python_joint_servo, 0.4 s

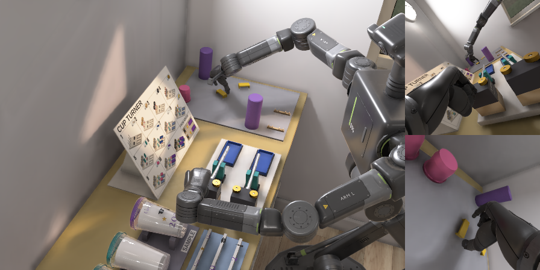R joints 89 73 -113 81 48 -71 74, 420 -633 850, -30 -21 -93, 57 -82 0, 42, tips 15 7 124, 15 86 126, 6 44 74, -10 40 66, -21 40 59. L joints 68 18 -64 42 132 -83 -91, 536 35 917, -16 -52 -84, 18 82 -55, 0, tips 21 -44 80, 17 -51 125, 6 -43 75, -10 -40 67, -22 -39 60. Torso joints 300. Base. Camera 669 1136 2029, -8 -77 -63, -100 6 6
right.servo_j([1.552, 1.272, -1.965, 1.418, 0.836, -1.232, 1.283])
right.gripper.move(0.042)
right.move_thumb(0.015, 0.007, 0.124)
right.move_index(0.015, 0.086, 0.126)
right.move_middle(0.006, 0.044, 0.074)
right.move_ring(-0.010, 0.040, 0.066)
right.move_little(-0.021, 0.040, 0.059)
left.servo_j([1.188, 0.317, -1.119, 0.740, 2.312, -1.442, -1.584])
left.gripper.move(0.000)
left.move_thumb(0.021, -0.044, 0.080)
left.move_index(0.017, -0.051, 0.125)
left.move_middle(0.006, -0.043, 0.075)
left.move_ring(-0.010, -0.040, 0.067)
left.move_little(-0.022, -0.039, 0.060)
torso.move(0.300)
base.move(0.000, 0.000, 0.000)

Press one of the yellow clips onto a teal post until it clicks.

right.servo_j([1.545, 1.450, -1.906, 1.514, 0.883, -0.984, 1.330])
right.move_little(-0.021, 0.039, 0.059)
left.servo_j([1.176, 0.309, -1.129, 0.728, 2.299, -1.435, -1.595])
left.move_index(0.017, -0.052, 0.125)
left.move_little(-0.023, -0.039, 0.061)
